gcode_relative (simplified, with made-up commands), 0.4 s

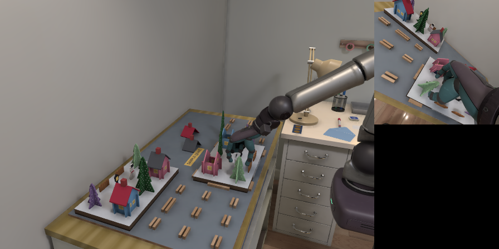R 472 136 105, 2 0 -100, 100 0 2, 27, tips 16 17 125, 15 75 126, 6 44 66, -10 42 58, -22 41 53. Base. Camera 282 1044 631, 36 -85 -39, -92 -39 0

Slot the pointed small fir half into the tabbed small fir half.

G91 G1 X6.1 Y-49.5 Z44.8 A0.0 B0.0 C-9.9 S36.9
M100 (thumb) -0.1 2.8 0.9
M100 (index) -0.1 -2.5 1.0
M100 (middle) 0.0 -0.7 4.2
M100 (ring) 0.1 -1.4 5.6
M100 (little) -0.3 -0.1 2.0
